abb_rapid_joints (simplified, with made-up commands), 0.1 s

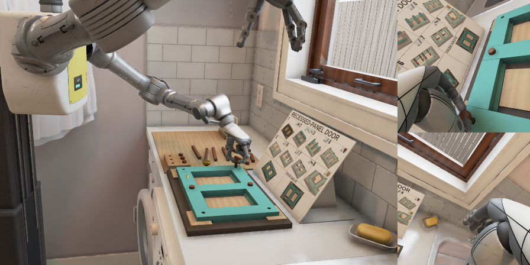R joints 79 74 -38 94 -104 96 -141, 626 -316 528, 0 0 -100, 99 -11 0, 104, tips 9 -10 133, 25 112 135, 7 113 135, -11 113 131. L joints 38 42 -53 101 42 -55 23, 663 151 64, 0 0 -100, -80 60 0, 4, tips 17 -37 122, 19 -65 123, 7 -48 69, -11 -47 61. Torso joints 915. Base. Camera 423 -1147 560, 7 96 -28, 100 -6 5
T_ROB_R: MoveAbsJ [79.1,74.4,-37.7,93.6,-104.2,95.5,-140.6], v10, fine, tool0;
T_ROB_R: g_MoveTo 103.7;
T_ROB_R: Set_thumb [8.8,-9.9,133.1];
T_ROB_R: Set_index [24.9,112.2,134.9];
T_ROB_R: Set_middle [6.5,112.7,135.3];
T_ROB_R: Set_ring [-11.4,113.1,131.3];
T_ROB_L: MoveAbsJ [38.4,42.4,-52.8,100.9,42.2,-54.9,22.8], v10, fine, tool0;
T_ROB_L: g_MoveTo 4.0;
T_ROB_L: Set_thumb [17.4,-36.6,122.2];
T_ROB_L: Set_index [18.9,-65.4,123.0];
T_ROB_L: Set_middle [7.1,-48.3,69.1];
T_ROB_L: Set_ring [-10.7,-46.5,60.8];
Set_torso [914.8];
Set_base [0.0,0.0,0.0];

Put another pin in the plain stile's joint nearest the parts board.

T_ROB_R: MoveAbsJ [79.1,74.3,-37.8,93.5,-104.3,95.5,-140.7], v10, fine, tool0;
T_ROB_L: MoveAbsJ [38.3,42.1,-52.9,100.3,42.0,-54.6,22.6], v30, fine, tool0;
T_ROB_L: g_MoveTo 0.0;
T_ROB_L: Set_thumb [16.4,-40.8,121.0];
T_ROB_L: Set_index [19.5,-60.7,121.0];
T_ROB_L: Set_middle [7.1,-48.3,69.0];
T_ROB_L: Set_ring [-10.7,-46.6,60.8];
